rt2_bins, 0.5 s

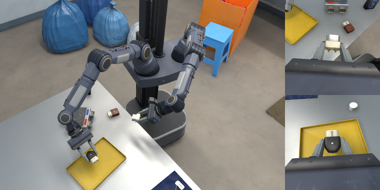R 475 -675 75, 71 21 -67, 27 -96 0, 44. L 409 -375 121, -44 -62 -65, -82 58 0, 41. Camera 1074 -731 1170, -57 32 -76, 46 89 2

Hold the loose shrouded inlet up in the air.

0 138 110 92 129 128 104 175 128 128 128 128 128 128 182
